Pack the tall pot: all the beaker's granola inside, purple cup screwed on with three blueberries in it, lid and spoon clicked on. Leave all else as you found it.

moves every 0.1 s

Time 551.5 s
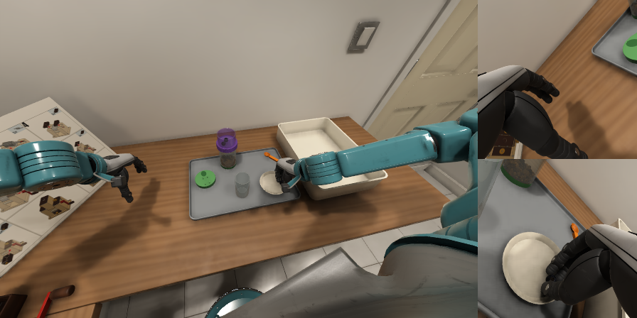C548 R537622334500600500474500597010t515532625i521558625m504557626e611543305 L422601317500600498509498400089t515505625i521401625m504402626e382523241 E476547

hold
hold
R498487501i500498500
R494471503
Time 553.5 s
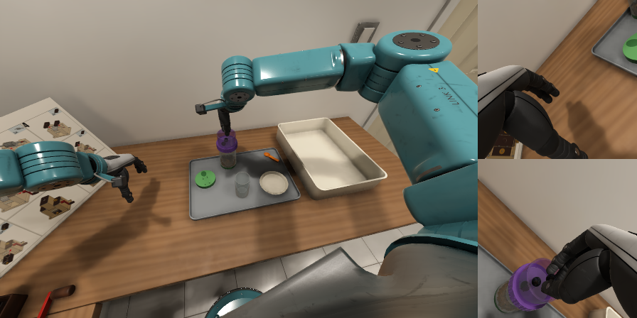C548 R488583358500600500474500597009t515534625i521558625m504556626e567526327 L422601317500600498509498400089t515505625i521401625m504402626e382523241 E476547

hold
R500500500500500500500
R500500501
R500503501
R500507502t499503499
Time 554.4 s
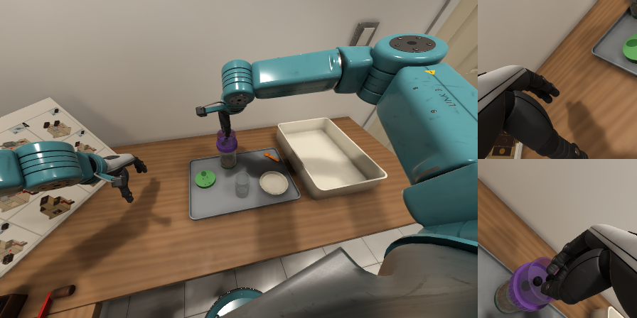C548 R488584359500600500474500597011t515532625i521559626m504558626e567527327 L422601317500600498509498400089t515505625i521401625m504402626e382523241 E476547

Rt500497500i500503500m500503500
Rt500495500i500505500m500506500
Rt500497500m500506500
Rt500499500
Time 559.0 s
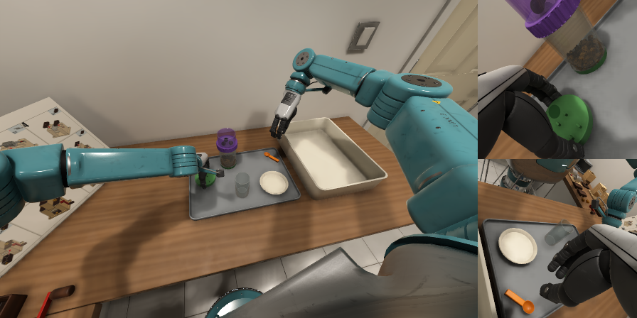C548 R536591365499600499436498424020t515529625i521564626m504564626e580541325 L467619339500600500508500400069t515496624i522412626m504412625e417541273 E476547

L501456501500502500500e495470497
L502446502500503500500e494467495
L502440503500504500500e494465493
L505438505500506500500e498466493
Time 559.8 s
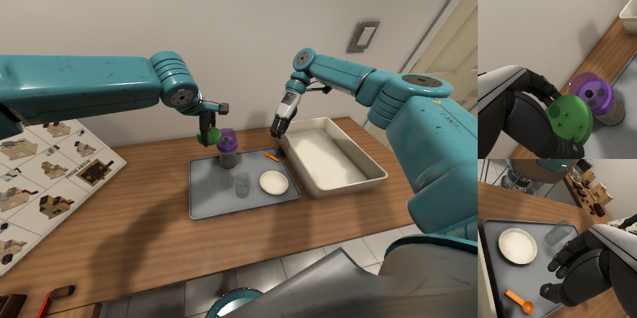C548 R536591365499600499436498424020t515529625i521564626m504564626e580541325 L478577350500600500494500400069t515496624i522412626m504412625e422519272 E476547

L537497536500505500500e549533519
L528505529500503500500e545532513
L516512517e528523506
L506517507
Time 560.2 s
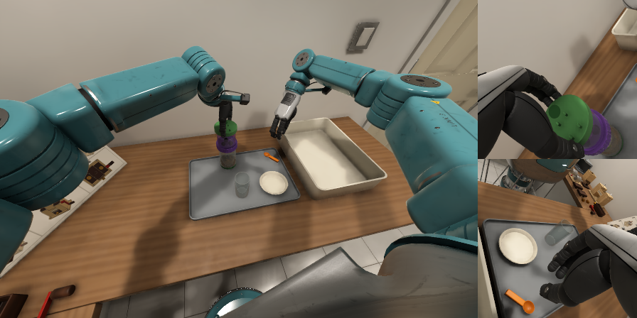C548 R536592365499600499436498424020t515529625i521564626m504564626e580541325 L488580360500600499490499400069t515496624i522412626m504412625e440532278 E476547

L500513502
L499505501501500500500
R500500500
L500500500
L500501500
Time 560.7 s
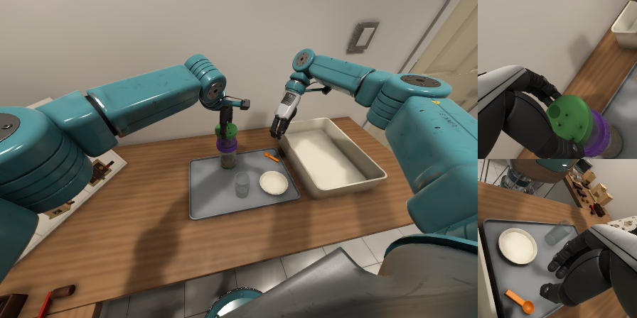C548 R536591365499600499436498424020t515529625i521564626m504564626e580541325 L488582360500600500490500400069t515496624i522412626m504412625e440534278 E476547

L500503500500500499500
L499504500
L499504500500500499500
L500505500500500499500
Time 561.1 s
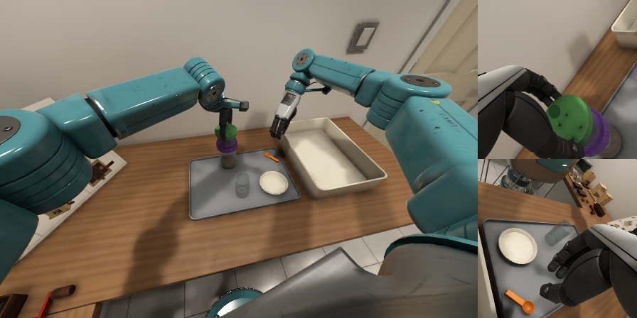C548 R536591365499600499436498424020t515529625i521564626m504564626e580541325 L487583360501600500490500400069t515496624i522412626m504412625e439534278 E476547

L500505500
L500505500
L500505500
L500505500
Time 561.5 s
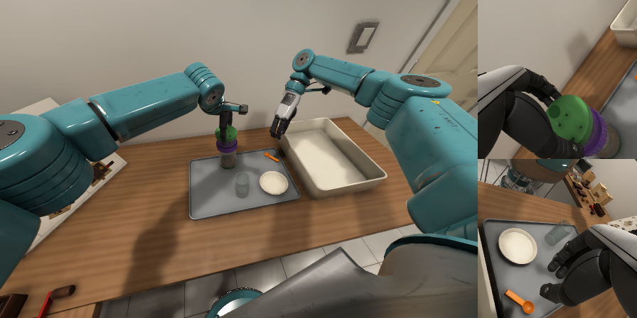C548 R536591365499600499436498424020t515529625i521564626m504564626e580541325 L487586360502600500490500400069t515496624i522412626m504412625e439536278 E476547

hold
hold
hold
L500503500t504460494i498526497m500513499
L500507500t504458492i498527496m500514498
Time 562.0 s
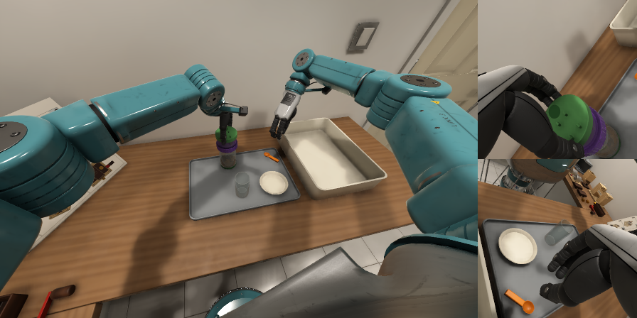C548 R536591365499600499436498424020t515529625i521564626m504564626e580541325 L487586360502600500490500400069t515496625i522412626m504412625e439536278 E476547

L500510500
L500512500
L500512500
L500511500
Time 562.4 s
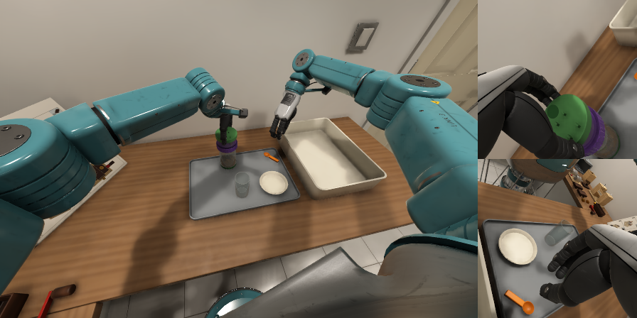C548 R536591365499600499436498424020t515529625i521564626m504564626e580541325 L487588361502600501490501401068t515495624i521413625m504413625e439537279 E476547

L500512500
hold
L500512500
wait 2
L500506500
L500501500t502468496i499520498m501510499
L500500500t500489500i500507500m500504500
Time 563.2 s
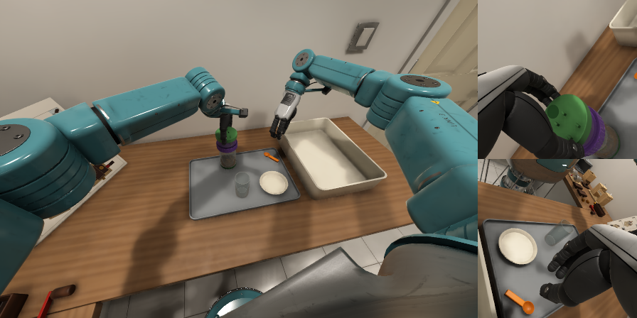C548 R536591365499600499436498424020t515529625i521564626m504564626e580541325 L487587360502600500490501400068t515496624i521413625m504413625e439537278 E476547

Lt500501500i500499500m500499500
Lt500501500i500499500m500499500
Lt500501500i500499500m500498500
Lt500501500i500498500m500498500
Lt500504500i500495500m500495500
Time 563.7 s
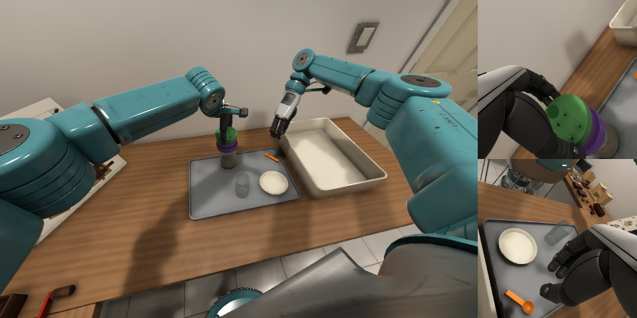C548 R536591365499600499436498424020t515529625i521564626m504564626e580541325 L487587360502600500490500400074t515499624i521410625m503411625e439537278 E476547

Lt500506500i500492500m500493500
Lt500504500i500495500
Lt500501500m501497500
R500503500 L500498500t500501500i500499500m501497500
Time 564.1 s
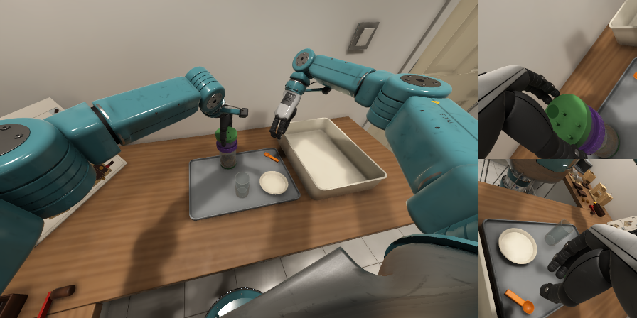C548 R536591365499600499436498424020t515529625i521564626m504564626e580541325 L487587360502600500490500400086t515504624i521403625m504404625e439537278 E476547

R500514500 L499486500t500502500i500497500m500497500
R500527500 L496475498
R500540500 L482473492
R500547500 L465477485m500499500
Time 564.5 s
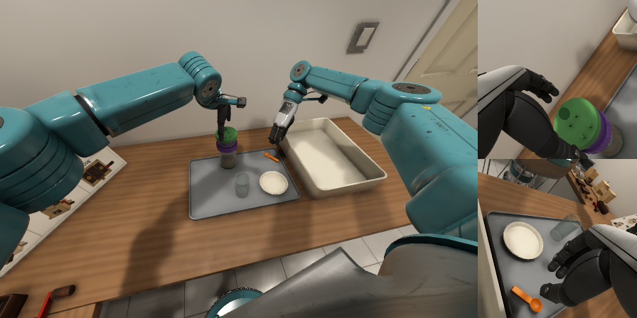C548 R536602365499600499435498424020t515529625i521564626m504564626e579545325 L484579359502600500490500400091t515506624i521400625m504401625e434533277 E476547

R499541500 L452483480e446486486
R499529500 L447488477
R500515499 L447494476
L451497477
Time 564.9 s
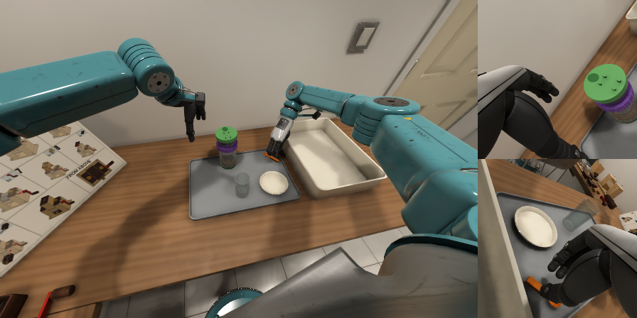C548 R536615365499600499436498424020t515529625i521564626m504564626e576552325 L464573349502600501490501400091t515506624i521400625m504401625e412529270 E476547

R500500500 L460500481
L471501487e476499484
L485501493
hold
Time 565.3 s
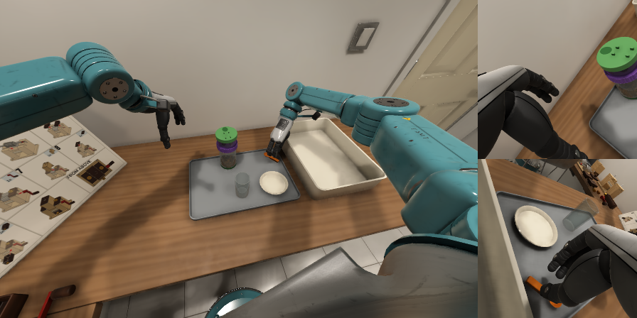C548 R536615365499600499436498424020t515529625i521564626m504564626e576552325 L451574343502600500490501400091t515506624i521400625m504401625e401529263 E476547

hold
hold
R500507500
R500515500
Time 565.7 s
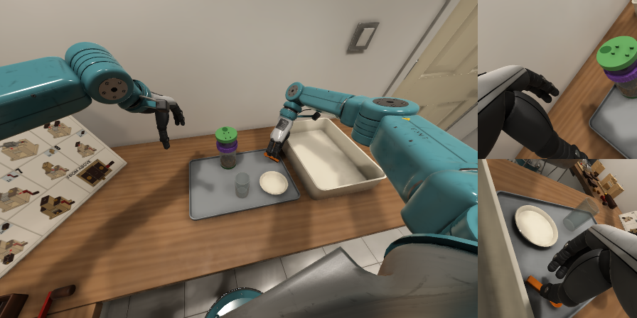C548 R536616365499600499436498424020t515529625i521564626m504564626e576552325 L451574343502600500490500400091t515506624i521400625m504401625e401529263 E476547

R499518500
R500517501t500504500i500497500m500496500
R500513501t500506500i500494500m500494500
R500509500t500506500i500494500m500494500
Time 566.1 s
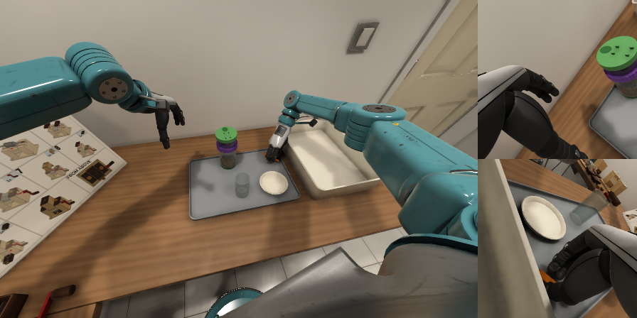C548 R536623365499600499436498424014t515532625i521561626m504561626e573556325 L451574343502600500490500400091t515506624i521400625m504401625e401529263 E476547

Rt500506500i500494500m500493500
R500501500500500499500t500501499m500498499
R500502500t500505498i500497498m501498498
Rt501510497i500495498m501497498
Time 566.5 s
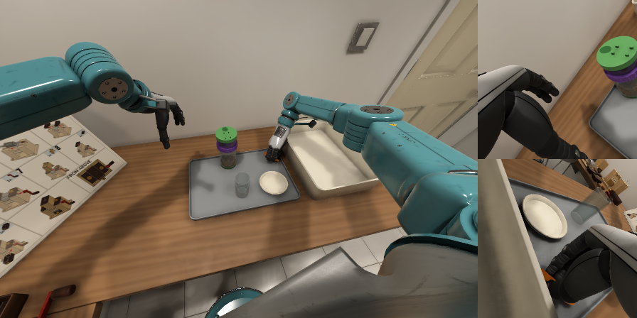C548 R535624365499600499436499424009t515533625i521557626m504558626e573556325 L451574343502600500490500400091t515506624i521400625m504401625e401529263 E476547

Rt501511497i500495498
hold
hold
R499490499i499494498e505492501
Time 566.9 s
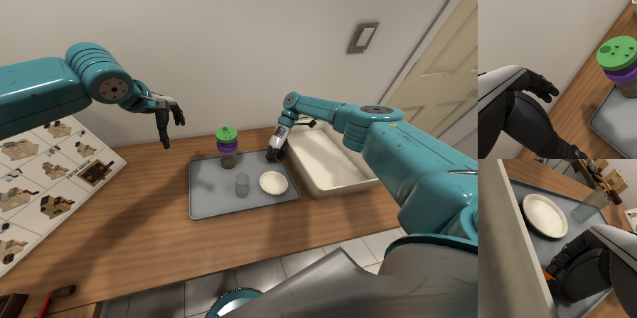C548 R536624366499600499435499424008t515534625i521557626m504558626e573556325 L451574343502600500490500400091t515506624i521400625m504401625e401529263 E476547

R497479499499502501500e509486501
R490467498498506503500
R483461496498509504500 L500499500
R478455496497511504500
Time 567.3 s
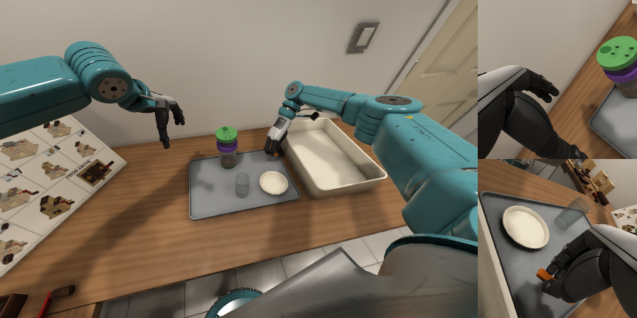C548 R531611364496600497430495429008t515535624i521557625m504558626e578550325 L451573343502600500490500400091t515506624i521400625m504401625e401529263 E476547

R474451496496513505500
R473450495496513506500
R473451495496514506500e510483497
R470454494496514506500e507483498
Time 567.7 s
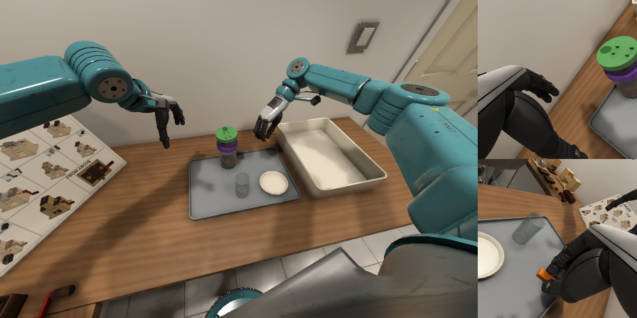C548 R520590362488599494419486444008t515535624i521557625m504558626e582543324 L451573343502600500490500400091t515506624i521400625m504401625e401529263 E476547

R465459494496514506500
R457470492496515506500
R451481491496515506500
R452492491497513506500
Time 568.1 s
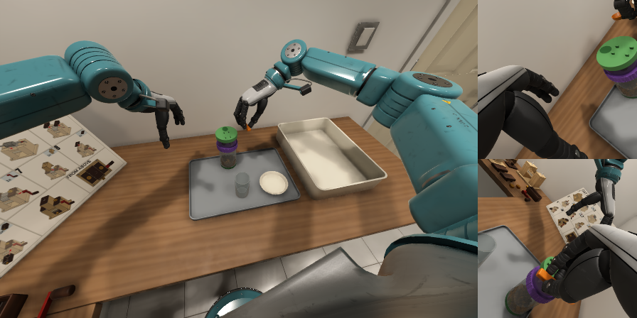C548 R502577359479597492410477463008t515535624i521557625m504558626e582540324 L451573343502600500490500400091t515506624i521400625m504401625e401529263 E476547

R457500492497511505500e491501503
R471509495498507503500
R486513498500503502500
R496512499500501501500
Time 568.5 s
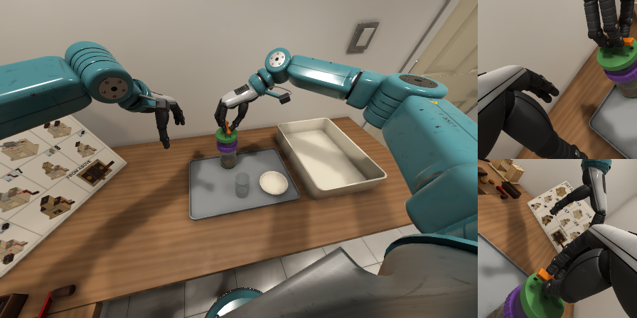C548 R489579356473596492408472474008t515535624i521557625m504558626e579541325 L451574343502600500490500400091t515506624i521400625m504401625e401529263 E476547

hold
hold
hold
R500501500501500501500
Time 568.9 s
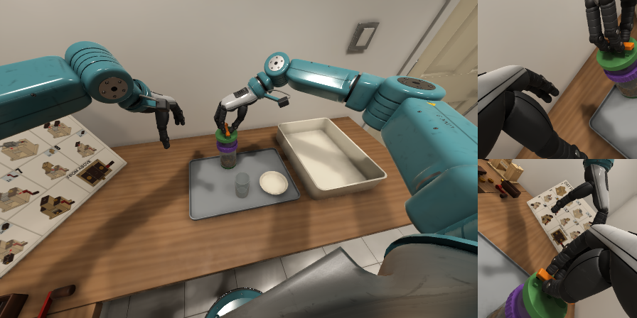C548 R489580356473596492408471474008t515535624i521557625m504558626e579542325 L451574343502600500490500400091t515506624i521400625m504401625e401529263 E476547

R501503501501500502500
R501504501
R501504501
hold
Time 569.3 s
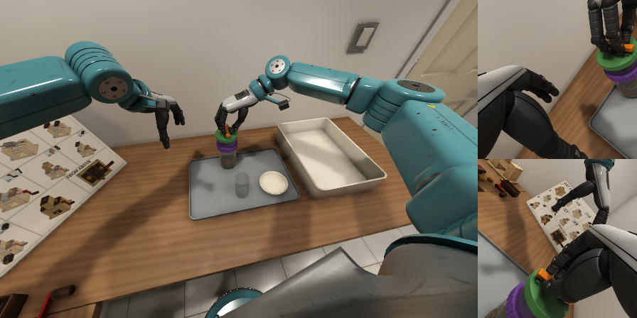C548 R489582357471595492408470474008t515535624i521557625m504558626e579543325 L451574343502600500490500400091t515506624i521400625m504401625e401529263 E476547

R501502500501500499500
R500501500502500495500
R499501500502500490500
R498501500502500490500
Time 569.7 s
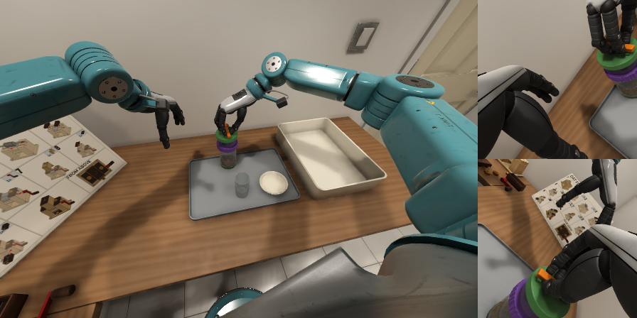C548 R489583357480598495406479473008t515535624i521557626m504558626e578541326 L451574343502600500490500400091t515506624i521400625m504401625e401529263 E476547

hold
hold
hold
hold
hold
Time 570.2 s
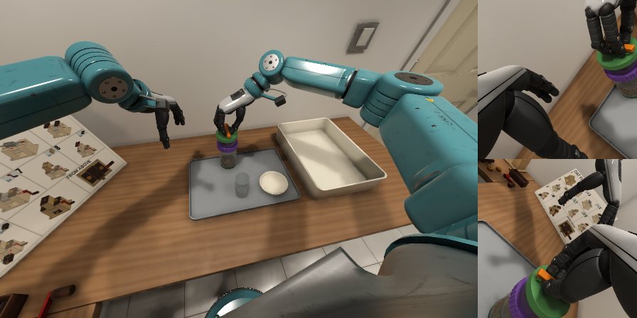C548 R489583357482598495405482473008t515535624i521557626m504558626e577540326 L451574343502600500490500400091t515506624i521400625m504401625e401529263 E476547

hold
R500501499
hold
R500501499
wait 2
R500501500t501507498i500496499
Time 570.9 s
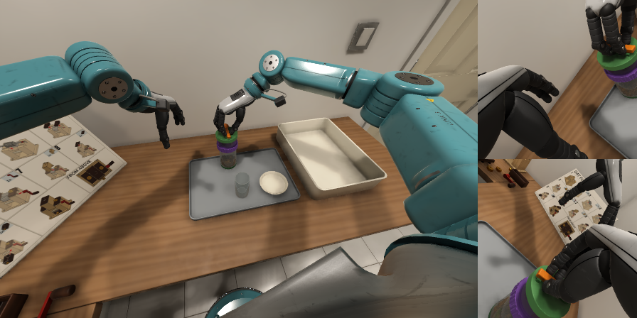C548 R489583356482598496405481473008t515535624i521557626m504558626e577540326 L451574343502600500490500400091t515506624i521400625m504401625e401529263 E476547

Rt500502499i500498499m500499499
Rt500499500i500501500m500501500
Rt500499500i500501500m500502500
Rt500498500i500502500m500502500
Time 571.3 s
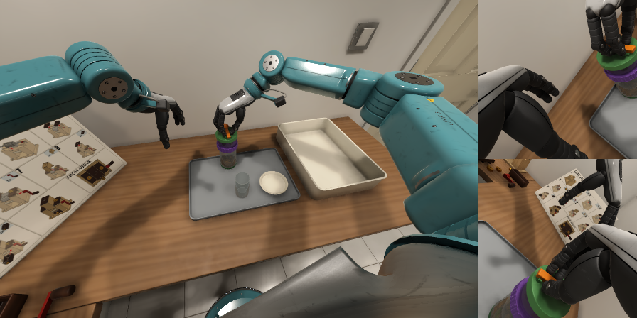C548 R489583356482598495405482473011t515534624i521559626m504559626e577540326 L451574343502600500490500400091t515506624i521400625m504401625e401529263 E476547

Rt500497500i500502500m500502500
Rt500495500i500504500m500504500
Rm500503500
Rt500496500
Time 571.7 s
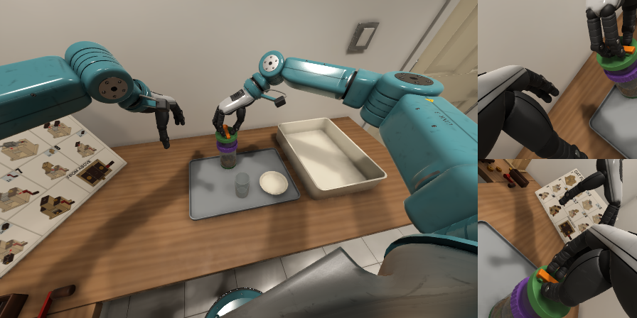C548 R489583356482598495405482473018t515530624i521563626m504563626e577540326 L451574343502600500490500400091t515506624i521400625m504401625e401529263 E476547

hold
R500500500500500499500
R499498500501500495500
R498495500503500490500
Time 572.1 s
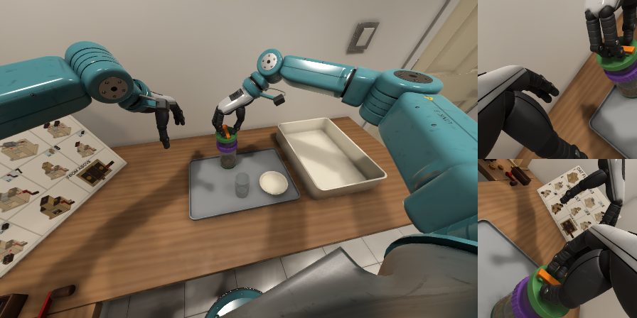C548 R489582356487599496405486473020t515528624i521563626m504563626e576539326 L451574343502600500490500400091t515506624i521400625m504401625e401529263 E476547

R498493500503500488500t500501500m500501500
R499494500503500489500t500503500i500496499m500496499e488482502
R502496503502500493500t500505500i500495499m500495499
R505498505t500505500i500496500m500495500
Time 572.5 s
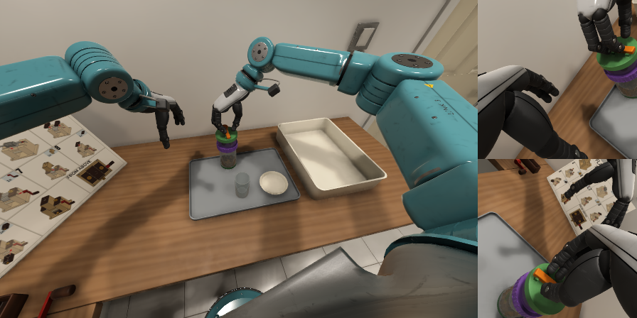C548 R490580357500600500404500473013t515531624i521560625m504560625e571533327 L451574343502600500490500400091t515506624i521400625m504401625e401529263 E476547

R504500504t500504500
Rt501504499i500498499m500499500
Rt502515495i500489496m500495498
Rt500502500i500499500m500499500
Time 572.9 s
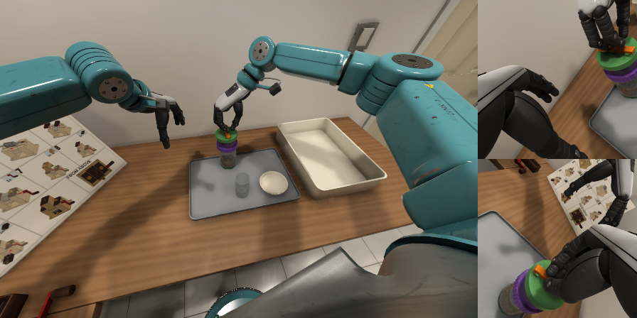C548 R491580358500600500404500473000t516541622i521553623m504556624e571533327 L451574343502600500490500400091t515506624i521400625m504401625e401529263 E476547

Rt500505498i500497499m500498499
Rt499494502i500503502m500501501
Rt500501500i500499500m500499500
Rt501513495i499491496m500495498
Rt500500501i500499500m500499500
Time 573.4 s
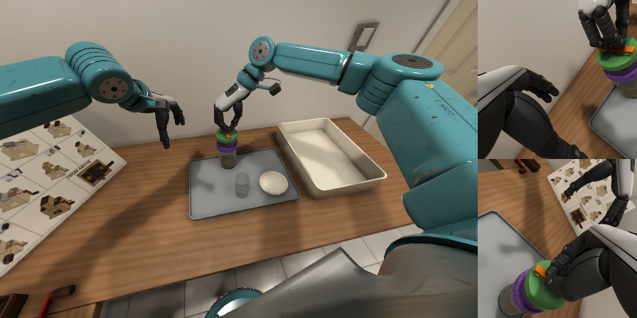C548 R491580358500600500404500473000t515543622i521552624m504553624e571533327 L451574343502600500490500400091t515506624i521400625m504401625e401529263 E476547

Rt499495502i500504502m500502501
hold
Rt500497501m500502501
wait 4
R501499500
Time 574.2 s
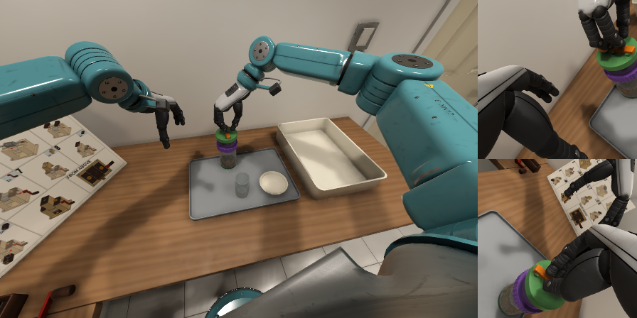C548 R491580358500600500404500473005t515537624i521556626m504556625e571533327 L451574343502600500490500400091t515506624i521400625m504401625e401529263 E476547

hold
hold
hold
R499502500
R499505501
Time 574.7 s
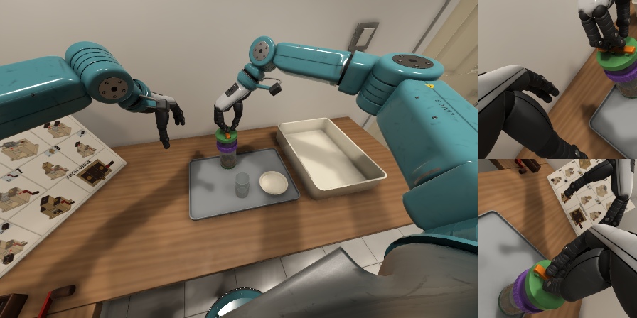C548 R491581358500600500404500473005t515537624i521556626m504556625e571533327 L451574343502600500490500400091t515506624i521400625m504401625e401529263 E476547

R499509501
R500510500
R501513500m500501500
R501516501
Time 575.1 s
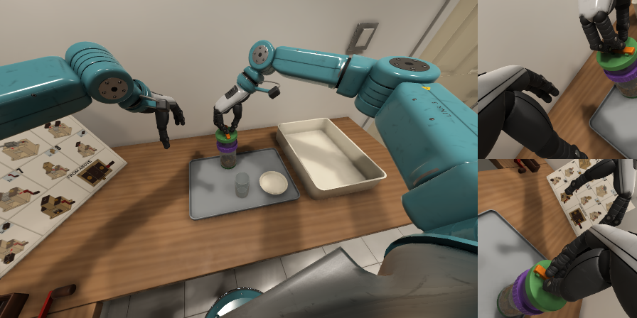C548 R490582358498600500404499473003t515537624i521553624m504555625e571535328 L451574343502600500490500400091t515506624i521400625m504401625e401529263 E476547

R502518501i501504501m500502501
R503519501m500503501
R504520501i501507502
R505520501i501508503m499505502
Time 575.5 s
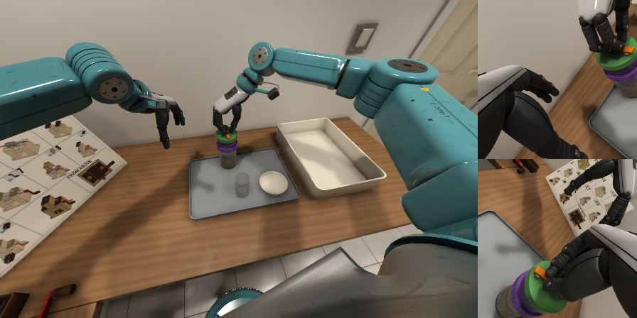C548 R489582358497600500404498473001t515537624i521552623m505554623e571535328 L451574344502600500490500400091t515506624i521400625m504401625e401529264 E476547

R505520502i501510503m499506503
Ri501510504
Ri501511504m499506504
Ri501512504
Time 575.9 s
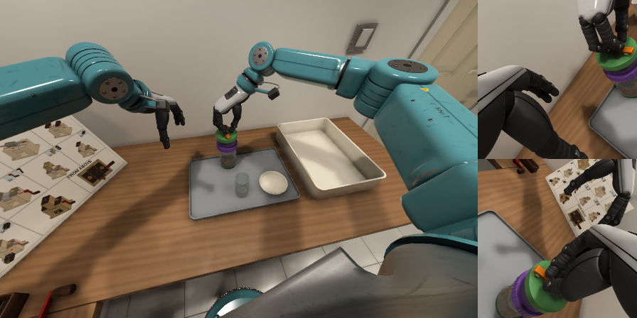C548 R489582358497600500404498473002t515537624i521553624m504555624e571535328 L451574344502600500490500400091t515506624i521400625m504401625e401529264 E476547

R504521501m499507504
Ri501513504
Ri501514504
R504515501i501515505m500508505
R504507501t500498500i501517505m500510505
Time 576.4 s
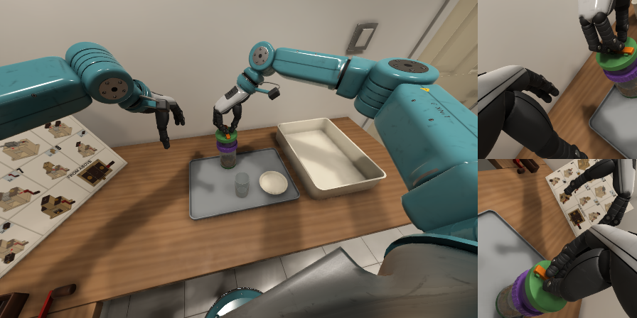C548 R490582358498600500404498473004t515537624i521554624m504557625e571535328 L451574343502600500490500400091t515506624i521400625m504401625e401529264 E476547

R502498501499500497500t500493500i501523504m500515504
R501490500t500494500i501522502m500514502
R505480498i500510500
R514471497t500493500i499498498m500505498
